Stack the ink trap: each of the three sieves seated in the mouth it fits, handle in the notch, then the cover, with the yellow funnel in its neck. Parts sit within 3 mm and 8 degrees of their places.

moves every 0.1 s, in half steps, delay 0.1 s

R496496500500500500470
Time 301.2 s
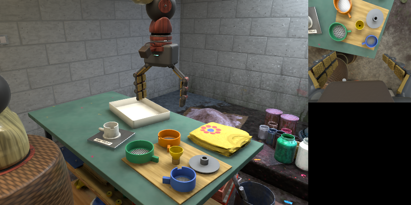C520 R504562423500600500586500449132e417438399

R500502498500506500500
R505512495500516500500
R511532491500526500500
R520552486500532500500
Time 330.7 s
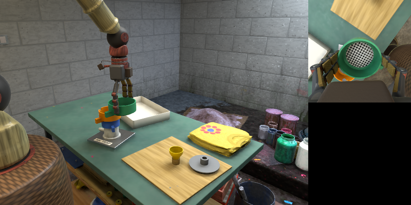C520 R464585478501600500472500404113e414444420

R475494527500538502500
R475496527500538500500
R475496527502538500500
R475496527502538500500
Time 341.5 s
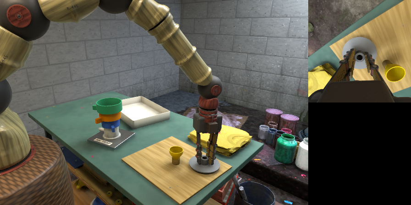C520 R545624440500600500403500476029e472481417

hold
hold
R496482500
R498464500
R498434500
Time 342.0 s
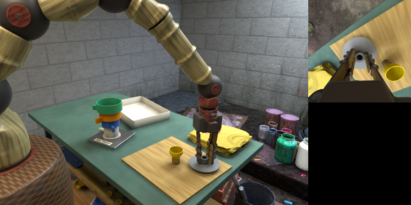C520 R545622440500600500403500476029e471481417

R494410499
R487394504
R476392511
R452406526
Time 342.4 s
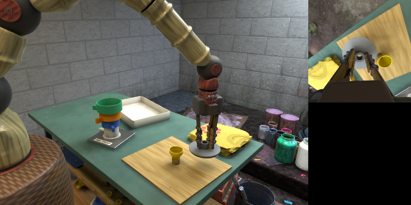C520 R543605441501600501403501476029e465471415

R428424542
R413442552
R407452555
R405460555
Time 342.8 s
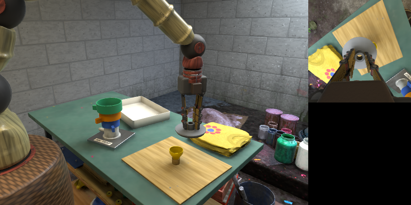C520 R529590450501600500403501476029e451459416

R403464555
R403468555
R402468557
R402468557
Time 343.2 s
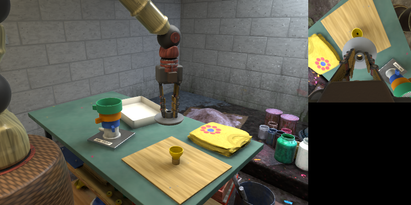C520 R510584461501600500403501476029e438452418

R402468559
R402468557
R402468557
R402468557
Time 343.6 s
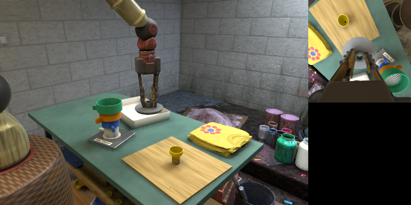C520 R490577473501600500403501476029e425446419

R402468557
R402468557
R402470557
R402476559
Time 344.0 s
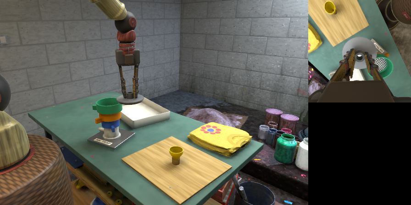C520 R470571485501600500403501476029e414443419

R404486557
R411502554
R424518545
R450528528
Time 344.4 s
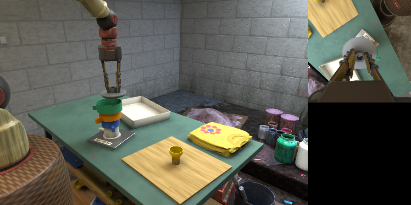C520 R451570496501600500403501476029e407441421

R478528511
R496518501
Re508500515
hold
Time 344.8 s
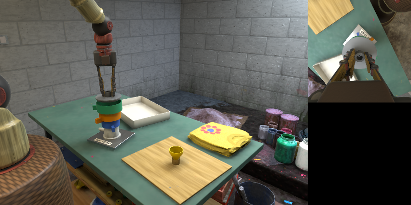C520 R447575499500600500403500476029e407443424

hold
hold
hold
R502496496
hold
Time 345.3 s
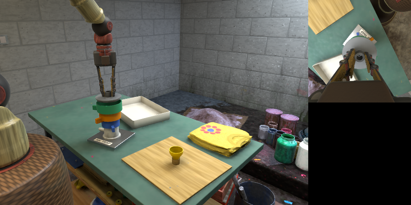C520 R446575499500600500403500476029e407442425

R502496496
hold
hold
R500504498
R500512498500502502500
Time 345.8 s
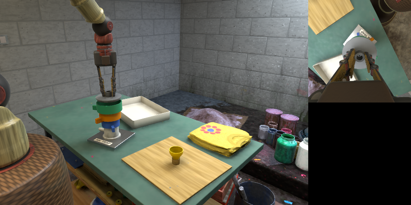C520 R447575499500600500403500476029e407442425

R500516498
R500516498
R500514496
R500512496
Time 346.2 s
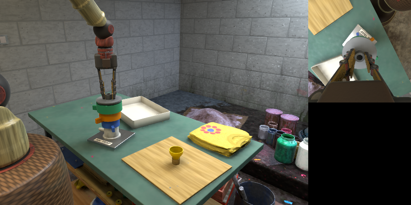C520 R447579500499600500403499477029e408444427

R500506496
R500502498
hold
hold
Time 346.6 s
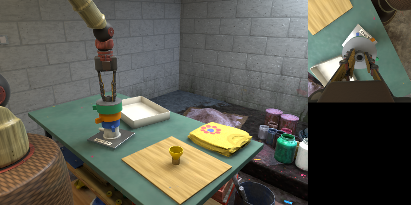C520 R447581499499600500403499477029e409444428

R500500496500498500518
hold
R500500496500500500500
hold
hold
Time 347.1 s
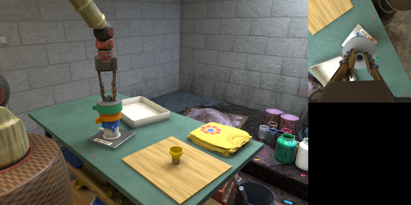C520 R447581499499600500403499477030e409444428

hold
hold
hold
R500488496
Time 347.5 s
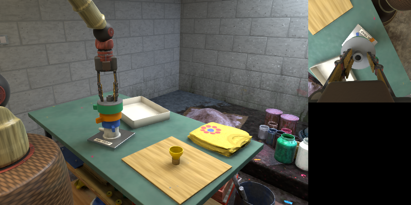C520 R447581499500600500403500477046e409444428

R500472496
R502448496
R507424493
R527430477500500500525
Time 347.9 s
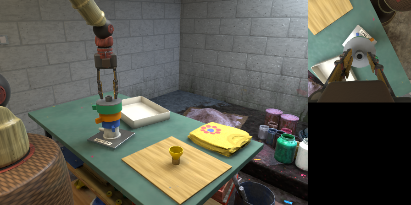C520 R447577499499600500403499477047e407443426

R560466451
R585504434
R593528431
R591538431
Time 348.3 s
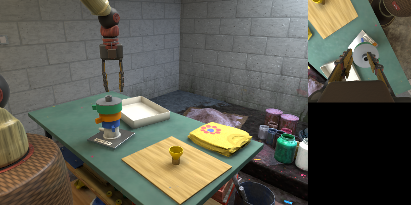C520 R457569491499600500403499477047e408440419

R589540430
R587540432
R585542432
R587544432
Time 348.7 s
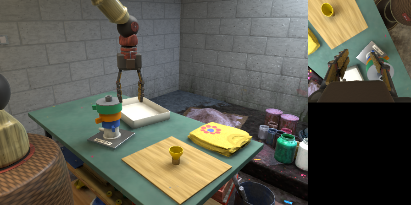C520 R476577478498600500403499477072e417443419

R587544432
R587546432
R587546432
R585548432
